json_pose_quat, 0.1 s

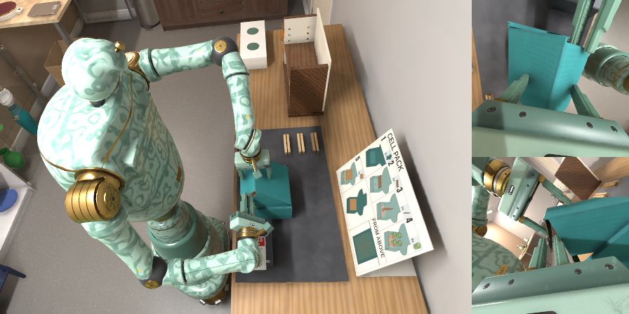R 385 -81 177, -1 100 0, 76 1 -65, 16. L 415 2 186, 5 -1 -100, -100 0 -5, 84. Base. Camera 471 -601 1158, -11 57 -81, 99 2 -12
{"right": {"position": [0.385, -0.081, 0.177], "rotation": [0.644, -0.642, -0.297, -0.293], "gripper": 0.016}, "left": {"position": [0.415, 0.002, 0.186], "rotation": [0.013, -0.708, 0.706, -0.020], "gripper": 0.084}, "base": [0.000, 0.000, 0.000]}

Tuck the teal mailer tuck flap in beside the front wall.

{"right": {"position": [0.380, -0.121, 0.172], "rotation": [0.637, -0.665, -0.260, -0.290]}, "left": {"position": [0.416, 0.002, 0.185], "rotation": [0.014, -0.708, 0.705, -0.021], "gripper": 0.083}}
